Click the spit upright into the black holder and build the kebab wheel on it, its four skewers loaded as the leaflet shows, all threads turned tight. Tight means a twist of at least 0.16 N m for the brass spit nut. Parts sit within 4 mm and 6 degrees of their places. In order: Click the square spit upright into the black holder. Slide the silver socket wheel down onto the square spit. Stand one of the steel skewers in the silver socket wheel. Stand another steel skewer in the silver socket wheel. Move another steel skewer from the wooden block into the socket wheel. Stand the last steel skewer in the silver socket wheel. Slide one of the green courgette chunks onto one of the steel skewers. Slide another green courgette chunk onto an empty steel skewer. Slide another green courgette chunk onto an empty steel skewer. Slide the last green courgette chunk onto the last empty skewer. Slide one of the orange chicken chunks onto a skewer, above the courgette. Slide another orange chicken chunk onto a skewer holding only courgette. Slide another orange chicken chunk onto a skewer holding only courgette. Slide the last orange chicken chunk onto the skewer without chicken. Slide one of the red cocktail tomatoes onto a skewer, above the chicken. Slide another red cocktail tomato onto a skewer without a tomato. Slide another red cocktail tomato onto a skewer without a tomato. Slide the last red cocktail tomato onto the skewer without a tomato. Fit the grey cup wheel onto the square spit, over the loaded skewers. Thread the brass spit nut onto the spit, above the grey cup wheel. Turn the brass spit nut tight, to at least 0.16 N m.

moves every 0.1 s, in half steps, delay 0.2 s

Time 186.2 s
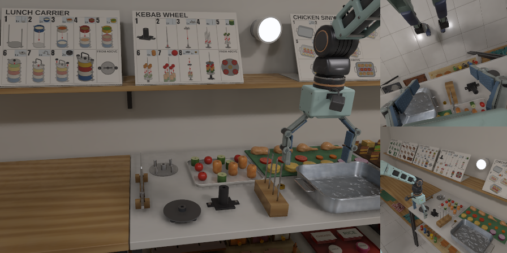C519 R577580419500600501401500489138e593464347

hold
B502502500
B509506502
B517513504
B526519506
B533524507
B540529508
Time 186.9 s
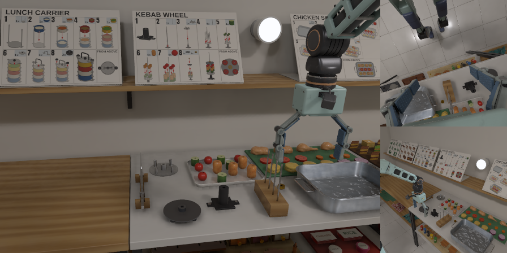C519 R572580423500600501401500488138e590464350

B543532508
B545534509
B547536510
B547536510
B545533510
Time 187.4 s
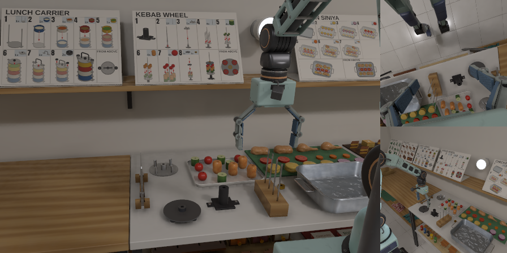C519 R549580443500600501401500485138e571464369

B542531509
B536527507
B530523506
B523517505
B515511503
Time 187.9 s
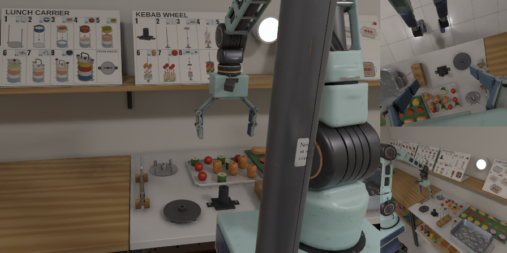C519 R525580462500600501402500482138e548464389

hold
hold
hold
hold
hold
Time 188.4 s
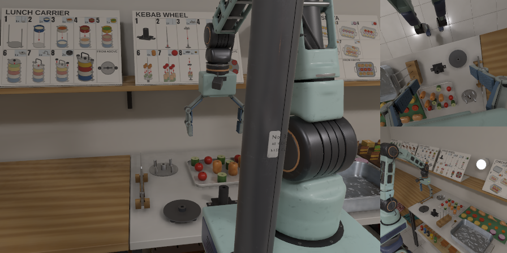C519 R520580465500600501402500481138e542464395

hold
hold
R482508510498500499460
R462518523496500500460
R438536539491502499460
R420550551489502498460
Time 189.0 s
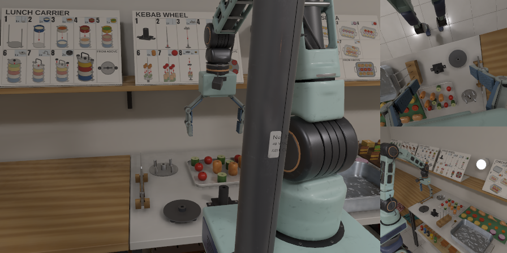C519 R519580466500600500402500481138e541465396

R412558558489502498460
R407560557489504498460
R406562554491504499460
R404564551493502500464
R406566547496500502500
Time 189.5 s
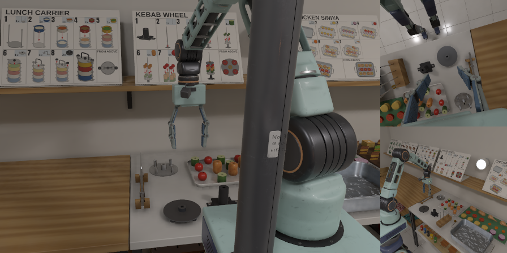C519 R498593480502599490401501483076e527478419

R408568544498500503500
R412574542499500502500
R413580540499500502500
R424578535499500502500
R440570528
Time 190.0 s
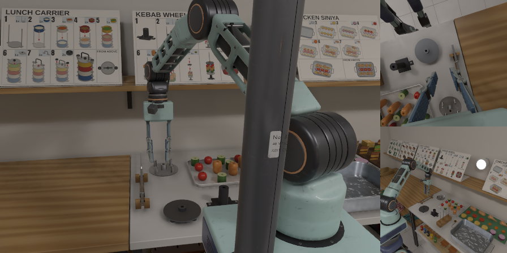C519 R473611492502599484401500484040e511504436

R459556519502500501500
R479538510
R494516506
hold
R499500502
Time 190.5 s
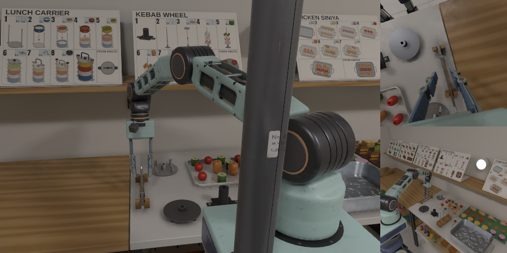C519 R459628498503598482401500484040e502528443

hold
R500500500
hold
hold
hold
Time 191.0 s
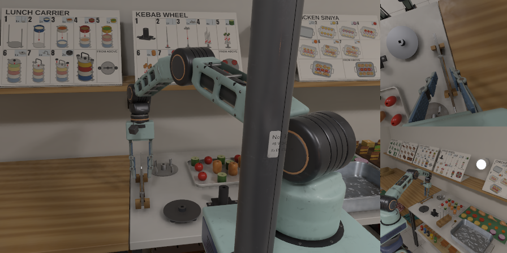C519 R459628499502599483401500484040e503528443

R500516500
R501534498498500499500
R501546498
R500550500
R500540500
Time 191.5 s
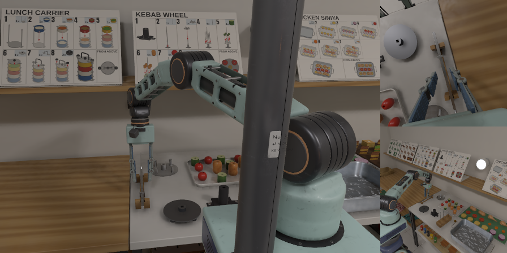C519 R459633499503598482401500484040e502531443

R500528500
R500512500
R500504500
hold
hold
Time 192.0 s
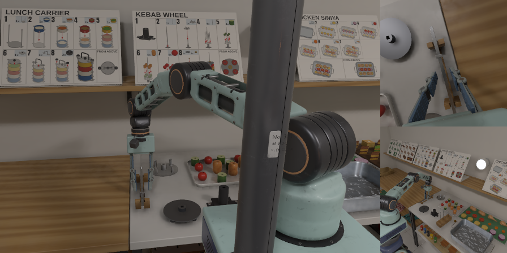C519 R459641499503598483401500484040e502537444

R500500500500500500460
hold
hold
hold
hold
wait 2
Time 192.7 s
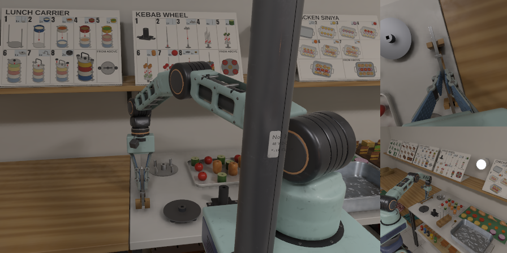C519 R459641499503598483401500484008e502537444

hold
R502478501
R503452499502502501500
R508418491509514501500
R517394477513526501500
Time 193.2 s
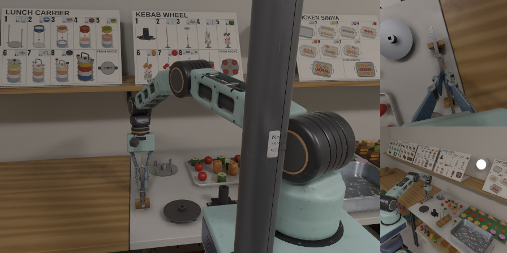C519 R459638499503598483401500484008e502536444

R528384463517538499500
R539392454518546497500
R546406449518548495500
R548414447518548495500
R550420447517550492500
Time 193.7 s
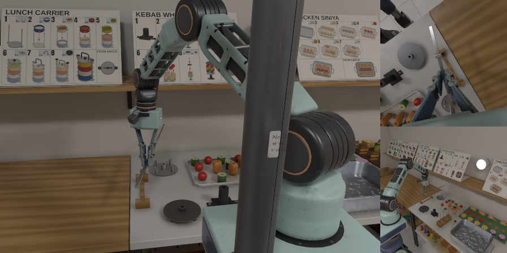C519 R466612490499600498401499516008e506501431

R553424446516550489500
R555428447517550487500
R557428444517550485500
R560430446516548482500
R565432449517546477500
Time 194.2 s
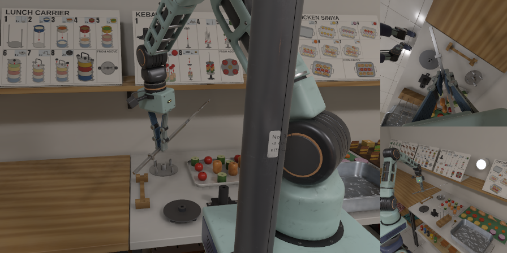C519 R481591475508599514420498560008e512477405

R574432450517544473500
R582432453518542469500
R594438467522532462500
R603450487523520456500
R600478511525508449500
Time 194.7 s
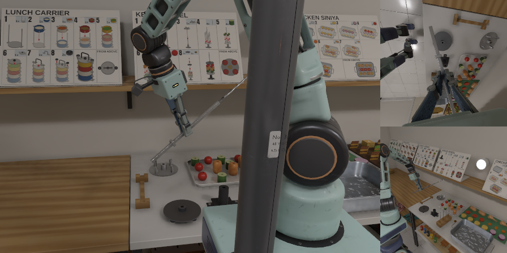C519 R500574461535591521450499587008e519468386

R588506537524500447500
R569534555524500447500
R552552564523506448500
R537562561521516452500e357624558
R529568559520522453500e369650576
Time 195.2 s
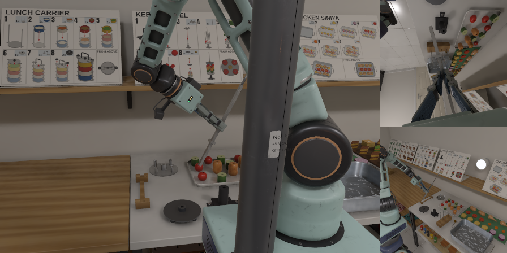C519 R523575468571561535457500590008e507473384

R519570552514524459500
R515572543512526463500
R509560527508520472500
R504540512503514483500
R502518504500506493500
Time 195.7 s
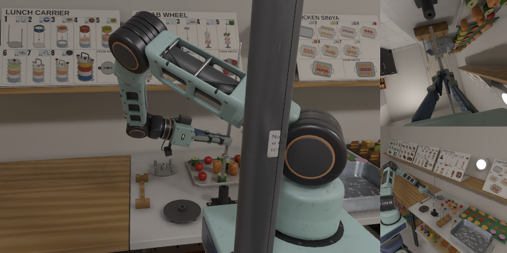C519 R529591481594526523477499597008e477512404

R502506501499502497500
hold
hold
hold
R496504500
R492510497503500499500
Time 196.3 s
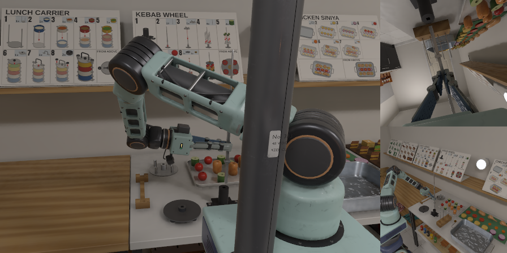C519 R530596483597518517483500599008e474524409

R492520497
R496524500
R500522500
R500516500
R500510500
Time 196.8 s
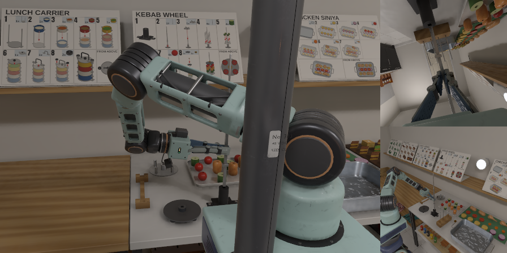C519 R528600482597517517483499599008e473528410

hold
hold
hold
R500520500
R500542500
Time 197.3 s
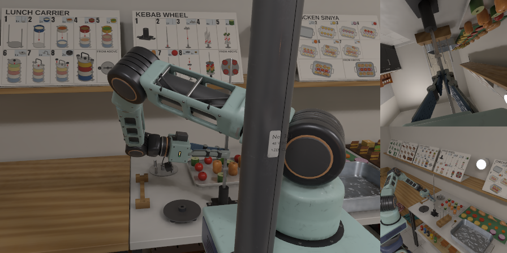C519 R528603482597517517483499599008e473529410

R500552500
R500548500
R502538501
R502530501
R500524500
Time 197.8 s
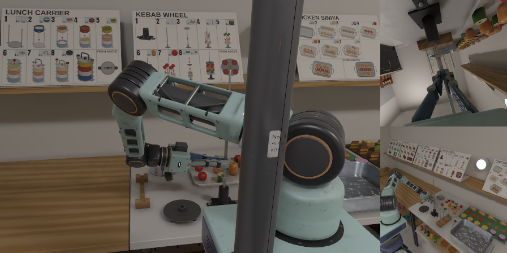C519 R528612482597517517483499599008e473537412

R500524500
R500526500
R501522503
R501506503
R499496502
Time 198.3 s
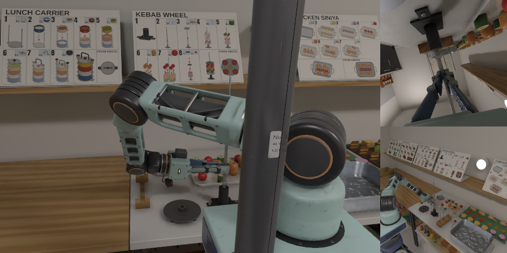C519 R528617482597515517483499599008e472542413

R499486502
R499480502
R499478502
hold
hold
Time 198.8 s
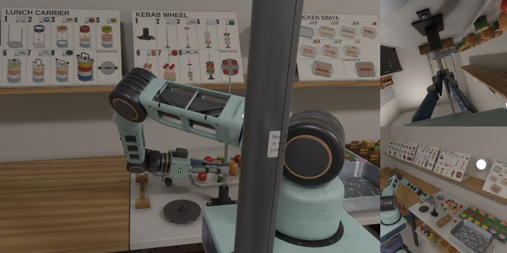C519 R528617482597519517483499599008e472540413

hold
R499490502
R499496502
hold
R499498502501498498532
hold
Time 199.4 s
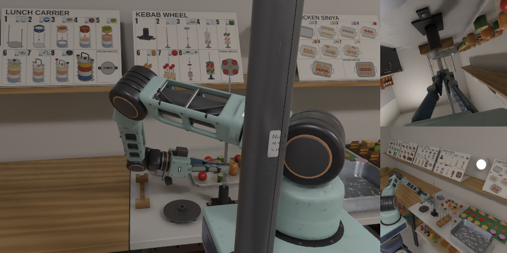C519 R528616482597519517483499599008e473539413

R500500500
R501502498499500497500
hold
R500500500
hold
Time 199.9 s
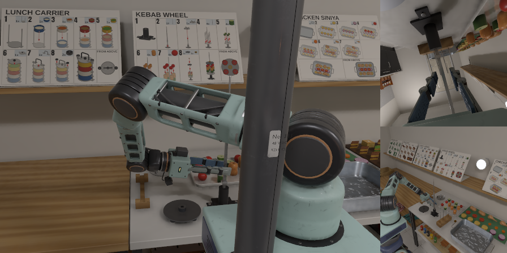C519 R528616483597517517482499598040e472540412

hold
R481496497
R458492492501498503500
R435486494499492509500
R423480499497486517500
R428476513492476523500e504424472
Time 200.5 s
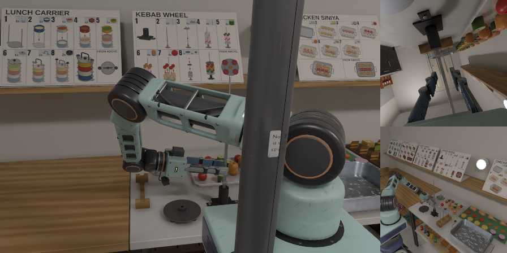C519 R524615482597518518482499598040e472540411

R436472530490468531500
R443470545488466535500
R443470556485466535500
R443476564480466535500
R449486565479468534500
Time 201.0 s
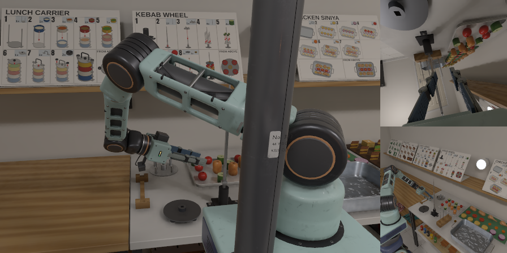C519 R506608487583541537460499592040e474519404

R461502554477470533500
R474516538478474531500
R485524524482482524500
R493524512489488514500
R498516503494494506500
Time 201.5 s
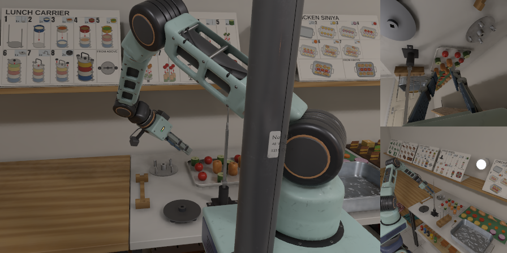C519 R494606502554571546436499577040e487502410

hold
hold
hold
hold
B500498500
B499492500
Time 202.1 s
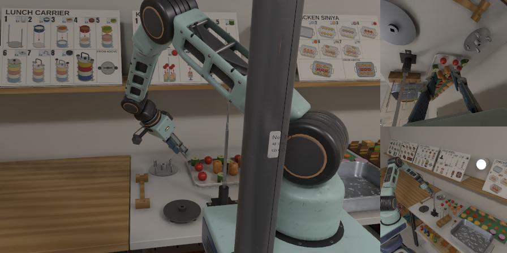C519 R493610504547577544432499573040e490500413

R500500500 B499484500
B499476500
B500472500
B500470500
B499471501
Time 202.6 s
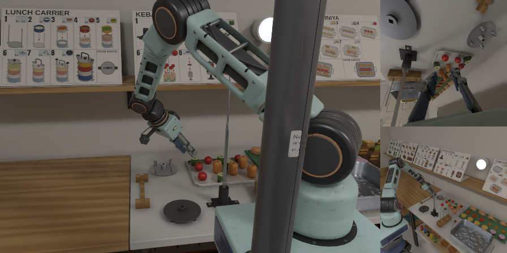C519 R501610505547576544432499573040e496500414

B499475501
B499481500
B500489500
hold
hold
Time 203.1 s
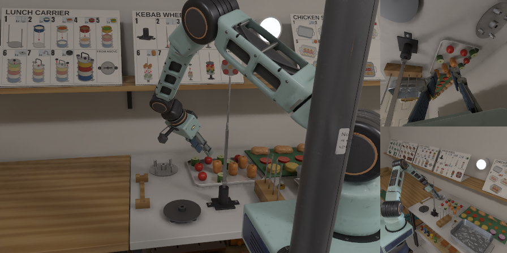C519 R514610507546577544432499573040e511500416

hold
hold
hold
R485502512499494502500
R468504527496484502500
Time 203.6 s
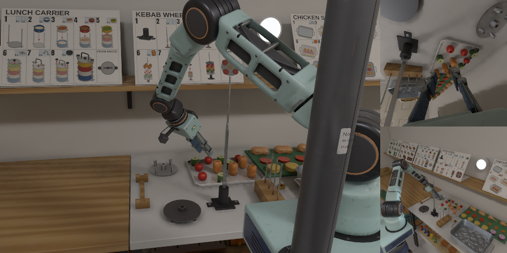C519 R514610507547576545432499573040e511500417

R452504543494470506500
R438504553490458508500
R432504559490452508500
R429506564489450507500
R425510573490450505500
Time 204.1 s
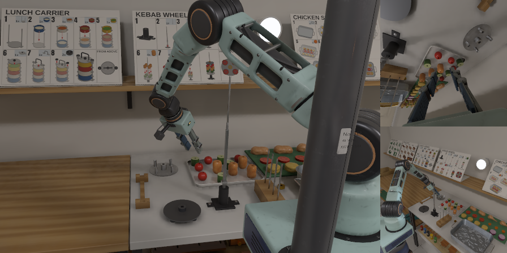C519 R502610517532581550416500554040e514501421

R422514581494452506500
R425530580495450504500
R428544575496448502500
R441556562498452503500
R454560549498458503500
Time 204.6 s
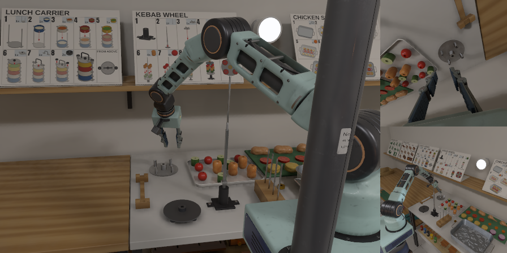C519 R482615537506585552401501511040e522511437

R472550529499468502500
R487536513499480502500
R494518501
hold
hold
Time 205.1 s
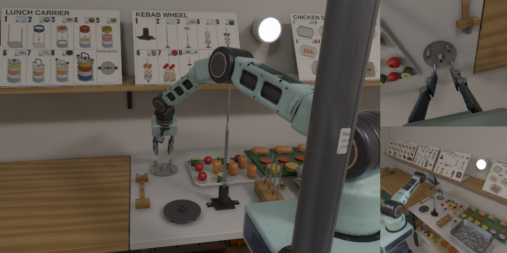C519 R474627546491587549402500482040e527529448

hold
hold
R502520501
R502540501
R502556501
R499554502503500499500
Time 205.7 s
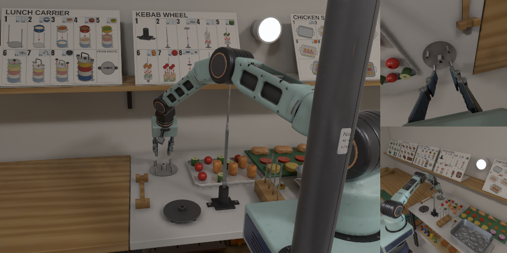C519 R474629546491586550402500482040e527530449

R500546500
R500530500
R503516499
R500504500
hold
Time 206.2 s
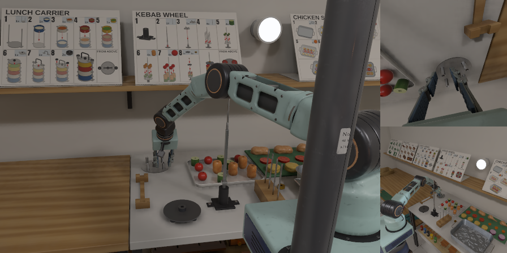C519 R474642546491586550402500482040e525539450

hold
R500484500
R500466500
R500446500
R500440500
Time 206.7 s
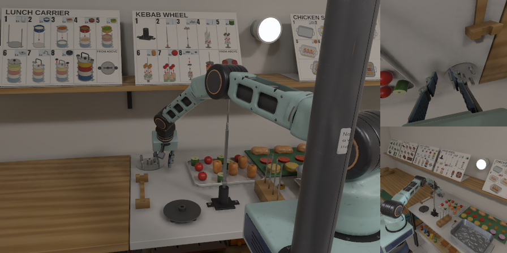C519 R474641546491586550402500482040e525538449

R500450500
R500468500
R500486500
hold
hold
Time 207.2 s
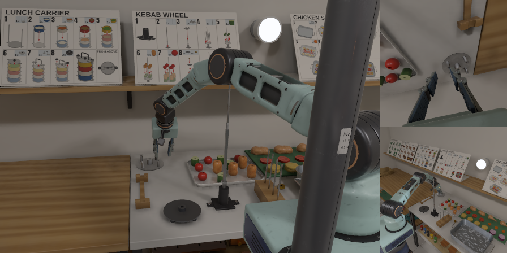C519 R474628546491586550402500482040e526529448

R500500500
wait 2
R498486503502500501500
R489472510506498502500
R463470529518494505500
R438482546527492505500
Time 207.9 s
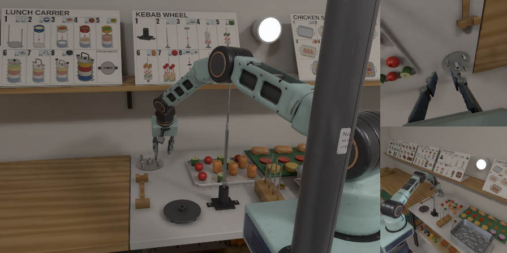C519 R473626547491585551402500482040e527528448

R433504545529494507500
R441518536526496507500
R464524520517496504500
R483524508511498502500
R496514502
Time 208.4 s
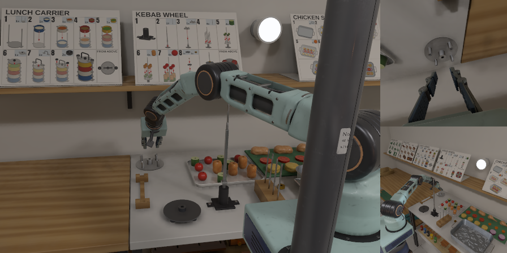C519 R459625556484572567403500477040e519538445

hold
hold
hold
hold
R500518500
R500538500
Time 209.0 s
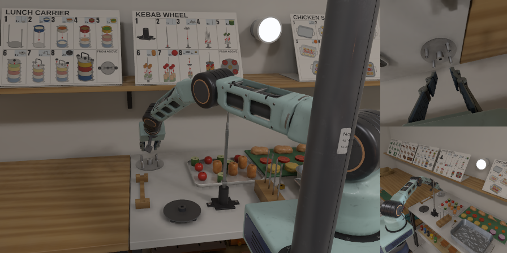C519 R458628557483570569403500476040e516542444

R500556500
R499558502
R500548500
R502532501
R500514500
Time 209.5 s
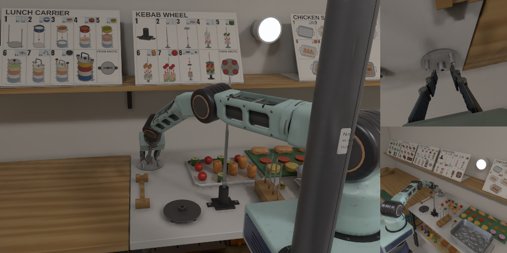C519 R458639557483570569403500476040e516552444

hold
hold
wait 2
R500500500500500500473
hold
hold
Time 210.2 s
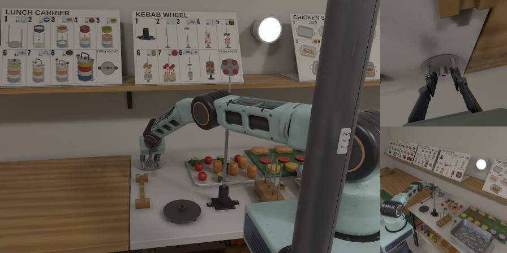C519 R458642557483570569403500476040e516556444

hold
hold
hold
hold
hold
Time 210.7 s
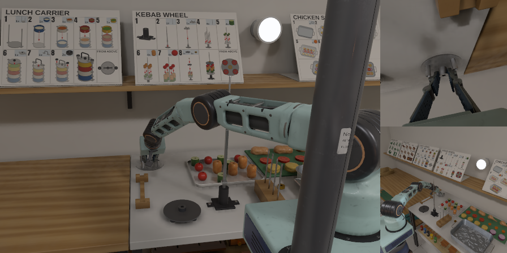C519 R458642557483570569403500476024e516556444

R502476497499504502500
R507450493497510501500e494440498
R521416475498526499500
R542398453498542499500
R552386441498548499500
R559386438496550500500
